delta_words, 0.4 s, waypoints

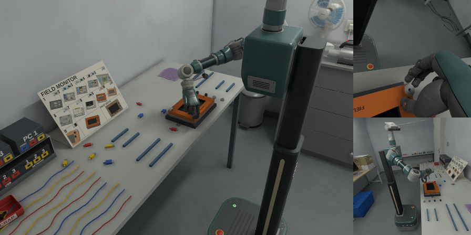R 73 846 1255, -1 100 0, 27 1 -96, 25, tips 15 27 125, 24 67 126, 6 67 126, -10 40 66, -22 39 59. Base. Camera 1715, -1 57 82, 100 2 0

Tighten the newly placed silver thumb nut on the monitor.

R near 2 ccw 52 close 10t500505500i500493500m500495500r500500500l500500500 B500500500
